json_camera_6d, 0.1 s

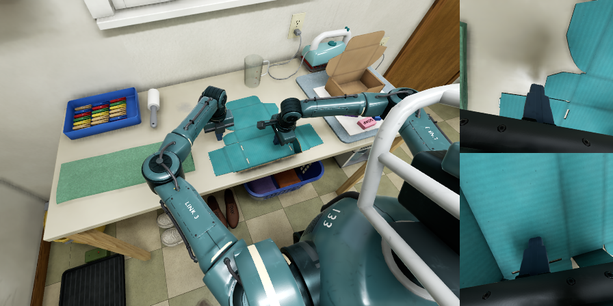R 189 -47 846, -2 42 91, -32 -86 40, 0. L -42 -64 836, 3 54 84, 95 -27 14, 0. Base. Camera 705, -2 -54 -84
{"right": {"position": [0.189, -0.047, 0.846], "rotation": [-0.948, 0.281, -0.148, -0.317, -0.861, 0.397], "gripper": 0.000}, "left": {"position": [-0.042, -0.064, 0.836], "rotation": [-0.301, -0.801, 0.518, 0.953, -0.268, 0.141], "gripper": 0.000}, "base": [0.000, 0.000, 0.000]}

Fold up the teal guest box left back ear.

{"right": {"position": [0.189, -0.041, 0.855], "rotation": [-0.950, 0.277, -0.146, -0.313, -0.860, 0.403], "gripper": 0.000}, "left": {"position": [-0.042, -0.053, 0.853], "rotation": [-0.306, -0.799, 0.517, 0.952, -0.271, 0.143], "gripper": 0.000}, "base": [0.000, 0.000, 0.000]}
